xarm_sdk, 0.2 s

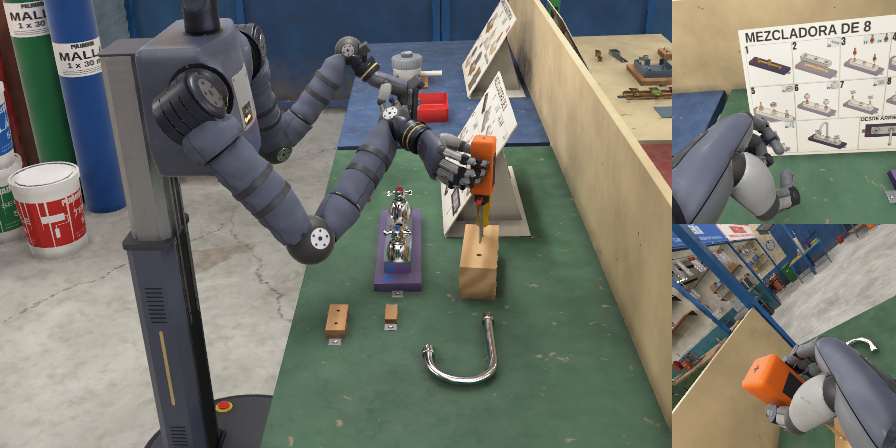R 599 -147 268, 96 -19 -22, -19 -98 0, 36, tips 16 22 124, 21 73 125, 4 73 125, -13 74 121, -28 73 109. L 428 390 173, 15 -48 -86, -95 -31 0, 11, tips 18 -29 106, 17 -66 108, 6 -44 74, -10 -40 66, -21 -39 59. Base. Camera 498 -1589 838, -11 89 -43, 99 10 -6
right.set_servo_cartesian([598.7, -146.9, 267.6, -179.9, -77.2, -11.3])
right.set_gripper_position(322)
right.move_thumb(15.5, 21.7, 124.3)
right.move_index(21.5, 72.6, 125.2)
right.move_middle(3.7, 73.4, 125.0)
right.move_ring(-12.7, 73.8, 121.0)
right.move_little(-27.8, 72.7, 109.3)
left.set_servo_cartesian([428.3, 389.8, 172.9, 179.8, -30.3, -72.1])
left.set_gripper_position(94)
left.move_thumb(17.6, -28.9, 106.3)
left.move_index(17.5, -65.6, 108.2)
left.move_middle(6.4, -43.5, 73.7)
left.move_ring(-9.6, -40.0, 65.7)
left.move_little(-21.0, -39.4, 59.3)
base.move(0.0, 0.0, 0.0)

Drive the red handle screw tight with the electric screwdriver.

right.set_servo_cartesian([598.7, -147.4, 268.0, -179.9, -77.1, -11.3])
right.set_gripper_position(193)
right.move_thumb(18.5, 52.1, 114.2)
right.move_index(20.5, 53.6, 120.3)
right.move_middle(4.0, 65.4, 122.9)
right.move_ring(-11.9, 70.9, 120.5)
right.move_little(-27.7, 71.0, 109.2)
left.set_servo_cartesian([428.0, 389.5, 173.1, 179.9, -30.3, -72.1])
left.set_gripper_position(97)
left.move_thumb(17.6, -28.1, 106.3)
left.move_index(17.5, -65.5, 108.1)
left.move_middle(6.4, -43.6, 73.9)
left.move_ring(-9.6, -39.9, 65.7)
left.move_little(-21.7, -39.2, 59.3)
